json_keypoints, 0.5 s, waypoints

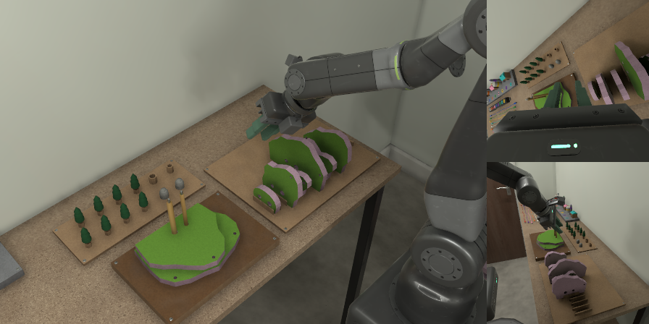R 497 48 201, 54 25 -80, -28 -85 -45, 28. Base. Camera -143 697 972, 53 -50 -68, -69 -72 -1
{"arm": {"points": [431.9, 17.8, 296.8, 503.8, 68.1, 211.5, 490.5, 27.2, 189.8]}, "base": [0.0, 0.0, 0.000]}

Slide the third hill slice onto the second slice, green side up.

{"arm": {"points": [510.3, -23.9, 288.2, 528.6, 9.2, 171.8, 524.9, -38.7, 167.6]}}
